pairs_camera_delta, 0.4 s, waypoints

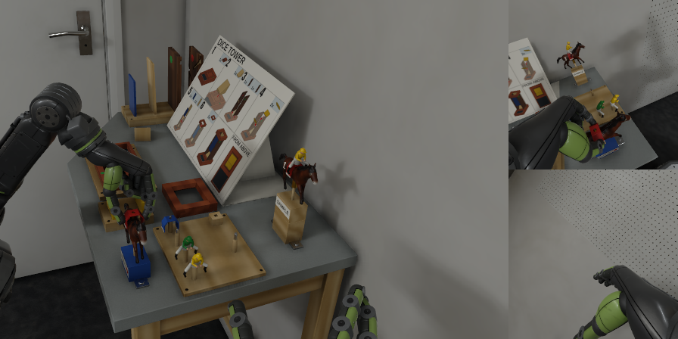R 40 130 467, 9 -62 78, 96 -15 -23, 96, tips 15 -12 123, 21 106 124, 4 106 125, -13 107 122, -28 104 102. L -213 80 869, 4 98 19, -89 12 -43, 16, tips 15 -26 124, 15 -67 125, 7 -45 62, -10 -42 56, -22 -42 51. Camera 655, 10 -85 -51

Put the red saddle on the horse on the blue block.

R: position x=+0 y=+0 z=+0 rotation rx=+0.1 ry=+0.0 rz=+0.0 | L: position x=-1 y=+3 z=+2 rotation rx=+0.1 ry=+0.0 rz=+0.0 grip=-16 thumb thumb_x=+0 thumb_y=-9 thumb_z=-2 index index_x=+1 index_y=+8 index_z=-2 middle middle_x=+0 middle_y=+1 middle_z=+1 ring ring_x=+0 ring_y=+0 ring_z=+1 little little_x=+0 little_y=+0 little_z=+0
